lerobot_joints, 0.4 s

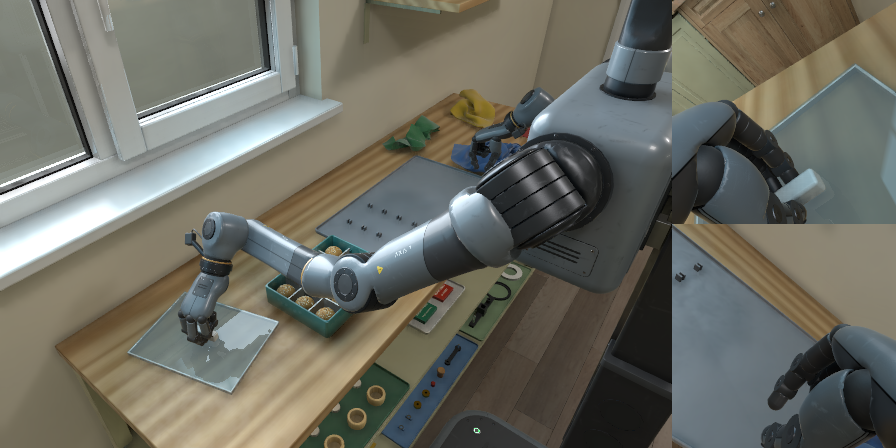R joints 59 118 -115 124 -13 -10 107, 398 -431 133, 0 0 -100, 100 1 0, 4, tips 17 32 124, 25 61 125, 6 44 75, -13 40 67. L joints 36 17 -14 47 -8 -97 116, 605 398 28, 0 0 -100, 30 -95 0, 11, tips 17 -32 123, 25 -59 125, 6 -59 125, -13 -40 66. Torso joints 714. Base. Camera -57 740 801, 52 -62 -59, -77 -64 -1
{"right_j1.pos": 59.4, "right_j2.pos": 118.2, "right_j3.pos": -115.2, "right_j4.pos": 123.9, "right_j5.pos": -12.9, "right_j6.pos": -9.9, "right_j7.pos": 107.1, "right_grip.pos": 4, "right_thumb_x.pos": 17.3, "right_thumb_y.pos": 32.1, "right_thumb_z.pos": 124.0, "right_index_x.pos": 24.7, "right_index_y.pos": 60.7, "right_index_z.pos": 124.9, "right_middle_x.pos": 5.6, "right_middle_y.pos": 43.9, "right_middle_z.pos": 75.1, "right_ring_x.pos": -13.1, "right_ring_y.pos": 40.2, "right_ring_z.pos": 66.5, "left_j1.pos": 36.4, "left_j2.pos": 16.8, "left_j3.pos": -13.6, "left_j4.pos": 47.5, "left_j5.pos": -8.4, "left_j6.pos": -96.9, "left_j7.pos": 116.0, "left_grip.pos": 11, "left_thumb_x.pos": 16.9, "left_thumb_y.pos": -31.7, "left_thumb_z.pos": 123.3, "left_index_x.pos": 24.6, "left_index_y.pos": -59.1, "left_index_z.pos": 124.5, "left_middle_x.pos": 5.6, "left_middle_y.pos": -59.3, "left_middle_z.pos": 124.6, "left_ring_x.pos": -13.1, "left_ring_y.pos": -40.4, "left_ring_z.pos": 65.9, "t1.pos": 713.6, "forward.pos": 0.0, "left.pos": 0.0, "turn_left.pos": 0.0}

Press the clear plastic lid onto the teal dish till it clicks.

{"right_j1.pos": 59.4, "right_j2.pos": 118.3, "right_j3.pos": -115.2, "right_j4.pos": 123.9, "right_j5.pos": -13.0, "right_j6.pos": -9.9, "right_j7.pos": 107.1, "right_grip.pos": 4, "right_thumb_x.pos": 17.3, "right_thumb_y.pos": 32.1, "right_thumb_z.pos": 124.0, "right_index_x.pos": 24.5, "right_index_y.pos": 61.2, "right_index_z.pos": 124.5, "right_middle_x.pos": 5.6, "right_middle_y.pos": 43.9, "right_middle_z.pos": 75.2, "right_ring_x.pos": -13.2, "right_ring_y.pos": 40.1, "right_ring_z.pos": 66.4, "left_j1.pos": 35.8, "left_j2.pos": 18.1, "left_j3.pos": -14.5, "left_j4.pos": 51.2, "left_j5.pos": -7.0, "left_j6.pos": -99.7, "left_j7.pos": 115.6, "left_grip.pos": 0, "left_thumb_x.pos": 21.8, "left_thumb_y.pos": -66.4, "left_thumb_z.pos": 107.2, "left_index_x.pos": 22.7, "left_index_y.pos": -41.6, "left_index_z.pos": 117.3, "left_middle_x.pos": 5.6, "left_middle_y.pos": -43.1, "left_middle_z.pos": 115.3, "left_ring_x.pos": -13.2, "left_ring_y.pos": -40.4, "left_ring_z.pos": 61.6, "t1.pos": 713.4, "forward.pos": 0.0, "left.pos": -0.1, "turn_left.pos": 0.0}
